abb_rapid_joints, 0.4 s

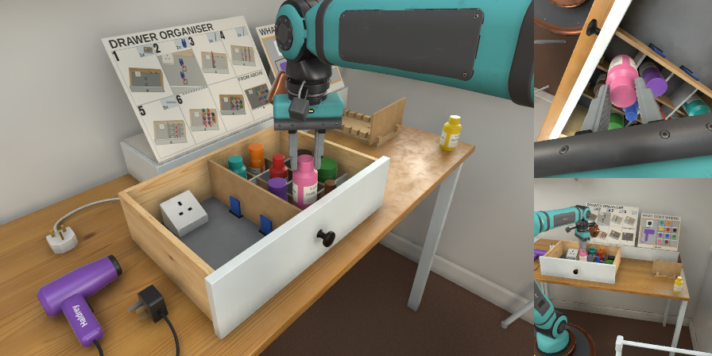R joints -12 -26 121 0 85 29, 387 69 188, 0 0 -100, 30 95 0, 31. Base. Camera -120 281 500, 82 -22 -53, -29 -96 -4
MoveAbsJ [-11.9,-25.8,120.9,0.1,84.9,29.3], vmax, fine, tool0;
g_MoveTo 30.6;
Set_base [0.0,0.0,0.0];

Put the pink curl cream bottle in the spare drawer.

MoveAbsJ [-12.0,-25.2,128.8,0.1,76.2,29.3], vmax, fine, tool0;
g_MoveTo 0.1;
